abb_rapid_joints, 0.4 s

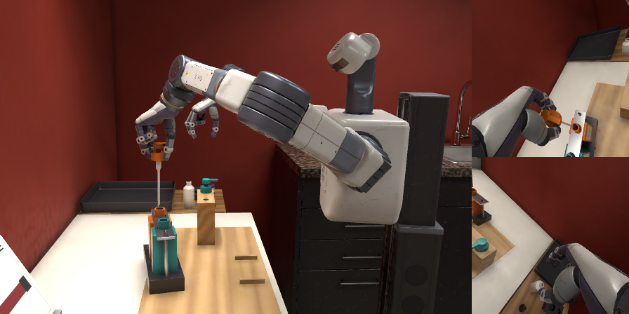R joints 101 66 -72 111 -91 81 -154, 518 -265 1089, 0 0 -100, 93 37 0, 52, tips 15 13 125, 24 80 126, 7 80 125, -10 40 66, -22 39 59. L joints 128 50 -106 106 97 -65 35, 547 167 1103, 0 -1 -100, -92 39 -1, 28, tips 15 -24 124, 24 -66 126, 7 -67 125, -10 -43 56, -22 -41 51. Torso joints 610. Base. Camera 233 1191 1317, 12 -97 -20, -99 -12 2
T_ROB_R: MoveAbsJ [101.5,65.5,-72.2,111.0,-91.1,80.8,-154.0], vmax, fine, tool0;
T_ROB_R: g_MoveTo 51.8;
T_ROB_R: Set_thumb [14.7,13.4,124.6];
T_ROB_R: Set_index [23.7,80.1,125.8];
T_ROB_R: Set_middle [6.5,80.4,125.4];
T_ROB_R: Set_ring [-10.1,40.1,65.9];
T_ROB_R: Set_little [-21.7,38.8,59.4];
T_ROB_L: MoveAbsJ [128.3,49.6,-106.2,106.2,96.6,-64.7,35.4], vmax, fine, tool0;
T_ROB_L: g_MoveTo 28.0;
T_ROB_L: Set_thumb [15.3,-23.7,124.5];
T_ROB_L: Set_index [24.0,-66.3,125.8];
T_ROB_L: Set_middle [6.7,-67.1,124.8];
T_ROB_L: Set_ring [-10.0,-43.1,55.6];
T_ROB_L: Set_little [-21.8,-41.5,50.7];
Set_torso [609.6];
Set_base [0.0,0.0,0.0];

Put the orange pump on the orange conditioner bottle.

T_ROB_R: MoveAbsJ [101.5,65.4,-72.3,111.0,-91.1,80.8,-154.0], vmax, fine, tool0;
T_ROB_R: g_MoveTo 51.7;
T_ROB_R: Set_thumb [14.6,13.6,124.6];
T_ROB_R: Set_index [24.3,80.3,125.8];
T_ROB_R: Set_middle [6.5,80.5,125.4];
T_ROB_R: Set_ring [-10.2,40.0,65.8];
T_ROB_R: Set_little [-21.4,38.8,59.4];
T_ROB_L: MoveAbsJ [126.4,49.4,-108.0,108.7,92.2,-63.6,42.4], vmax, fine, tool0;
T_ROB_L: g_MoveTo 13.0;
T_ROB_L: Set_thumb [16.9,-38.7,121.3];
T_ROB_L: Set_index [23.2,-57.9,123.7];
T_ROB_L: Set_middle [6.5,-60.9,122.9];
T_ROB_L: Set_ring [-10.4,-42.6,55.8];
T_ROB_L: Set_little [-21.4,-41.5,50.7];
Set_base [-0.1,0.2,0.0];
